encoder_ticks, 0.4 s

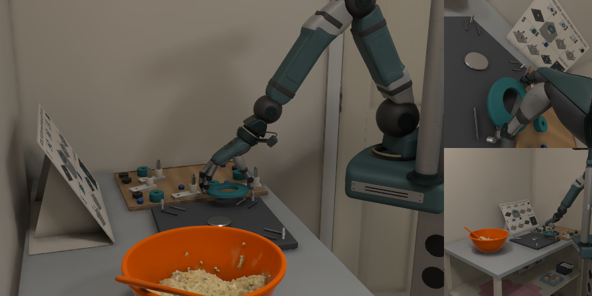R joints -40 18 129 -4 -1, 418 317 60, 0 -1 -100, 76 64 0, 96, tips 15 -18 119, 21 106 124, 4 106 125. Torso joints 609. Base. Camera -313 1590 606, 48 -83 -28, -86 -50 0
1596,2251,3515,2006,2042,96,15,-18,119,21,106,124,4,106,125,609,0,0,2048

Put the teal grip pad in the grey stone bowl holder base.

1477,2305,3426,2037,2050,94,15,-15,120,21,102,125,4,105,126,609,0,0,2048
